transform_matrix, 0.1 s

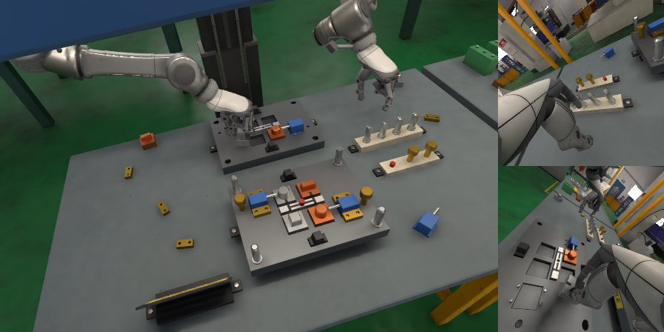R 438 -77 85, 0 1 -100, 34 94 1, 8, tips 16 32 134, 18 65 135, 7 49 68, -11 46 60. L 475 301 98, 4 0 -100, -88 -48 -3, 39, tips 12 -13 134, 16 -89 136, 7 -47 80, -11 -44 71. Base. Camera 1077 -161 643, -67 9 -74, 26 96 -11
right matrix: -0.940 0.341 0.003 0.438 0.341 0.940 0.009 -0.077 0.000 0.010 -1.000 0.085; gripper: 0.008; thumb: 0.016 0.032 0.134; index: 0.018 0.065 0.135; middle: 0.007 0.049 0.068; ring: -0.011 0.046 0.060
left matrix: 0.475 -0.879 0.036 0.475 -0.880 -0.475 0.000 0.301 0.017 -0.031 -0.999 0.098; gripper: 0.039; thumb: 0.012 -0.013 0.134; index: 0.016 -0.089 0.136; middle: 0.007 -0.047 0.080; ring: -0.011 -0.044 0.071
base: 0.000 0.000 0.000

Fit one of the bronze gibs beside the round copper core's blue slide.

right matrix: -0.994 0.112 -0.001 0.435 0.112 0.994 0.018 -0.047 0.003 0.018 -1.000 0.087; gripper: 0.000; thumb: 0.020 0.065 0.121; index: 0.023 0.034 0.120; middle: 0.007 0.048 0.068
left matrix: 0.586 -0.810 0.033 0.486 -0.810 -0.586 0.013 0.355 0.009 -0.035 -0.999 0.099; gripper: 0.040
